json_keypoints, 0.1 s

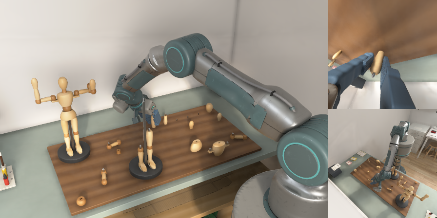R 741 223 44, 34 -43 -83, 69 72 -9, 23. Camera -488 466 844, 83 -20 -51, -23 -97 0
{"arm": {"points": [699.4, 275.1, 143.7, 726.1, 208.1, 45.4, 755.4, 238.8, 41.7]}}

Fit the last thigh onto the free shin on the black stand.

{"arm": {"points": [699.2, 276.0, 145.0, 728.0, 211.2, 46.5, 753.2, 237.6, 43.3]}}
